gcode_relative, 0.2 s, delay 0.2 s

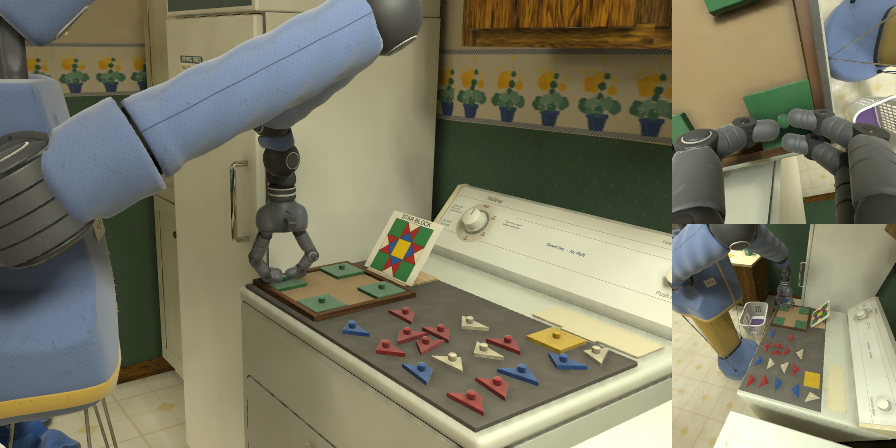R 528 219 25, 0 1 -100, -100 7 0, 5, tips 0 -17 158, 15 13 160, -15 8 159. Base. Camera 153 -1168 523, 33 91 -25, 94 -33 1

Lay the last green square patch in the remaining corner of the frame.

G91 G1 X0.2 Y0.3 Z4.3 A0.0 B0.0 C0.0 S26.4
M100 (thumb) 0.0 -6.0 0.1
M100 (index) 0.0 6.9 -0.4
M100 (middle) 0.0 8.5 -0.1
